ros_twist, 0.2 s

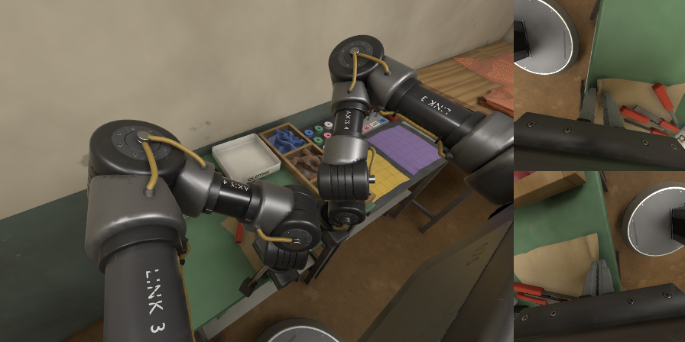R 331 -148 19, 17 3 -98, -98 9 -17, 2. L 335 0 19, 17 -7 -98, 98 -8 18, 13. Base. Camera 198 175 615, 52 -43 -74, -60 -80 5

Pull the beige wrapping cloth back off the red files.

right_twist: {linear: {x: 0.001, y: 0.000, z: 0.009}, angular: {x: 0.00, y: 0.13, z: 0.00}}
right_gripper: {position: 0.016}
left_twist: {linear: {x: -0.005, y: -0.001, z: 0.009}, angular: {x: 0.02, y: 0.01, z: 0.00}}
left_gripper: {position: 0.024}
cmd_vel: {linear: {x: 0.000, y: 0.000}, angular: {z: 0.00}}
